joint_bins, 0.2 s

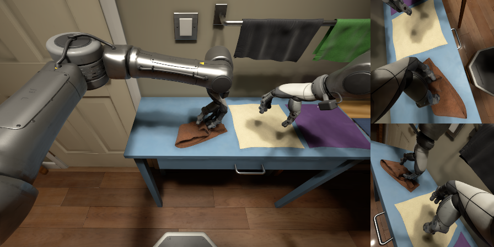R joints 35 88 -27 119 -91 57 -172, 504 -304 952, 1 0 -100, 84 54 0, 64, tips 12 11 134, 25 91 135, 6 92 136, -11 91 131. L joints 91 23 -80 99 90 -80 24, 533 -77 884, -20 53 -82, -29 77 57, 40, tips 14 -23 134, 25 -79 135, 7 -79 135, -11 -80 131. Torso joints 633. Base. Head 0 48. Camera 134 -3 1330, 67 0 -75, 0 -100 0

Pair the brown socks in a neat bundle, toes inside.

128 128 128 128 128 128 128 158 128 128 128 128 128 128 128 128 128 128 128 128 127 133 131 134 125 133 128 114 128 130 128 128 127 128 128 126 128 128 127 128 128 128 128 128 128 128
